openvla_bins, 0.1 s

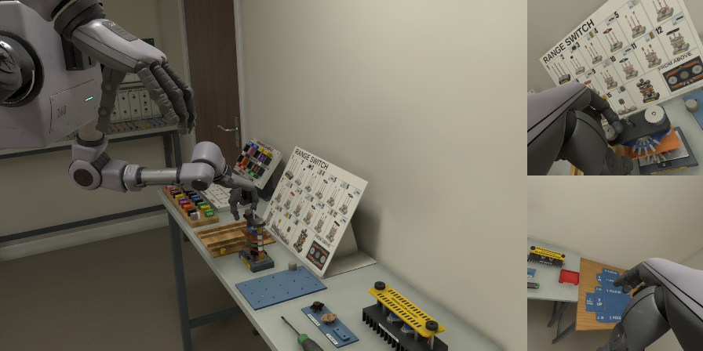R -159 -71 678, 4 94 33, 100 -1 -10, 96, tips 15 -12 123, 26 105 124, 5 106 125, -16 106 122, -40 102 103. L -55 110 1487, 6 94 35, -75 27 -60, 19, tips 15 -19 124, 22 -63 123, 5 -43 75, -11 -40 66, -27 -37 59. Base. Camera 752, -4 -94 -33

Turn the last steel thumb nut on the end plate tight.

128 128 128 128 128 128 255 128 128 128 128 128 128 128 128 128 128 128 128 128 128 128 131 129 126 128 128 128 60 128 128 128 129 126 128 128 128 128 128 128 128 128 128 128 128 128 128
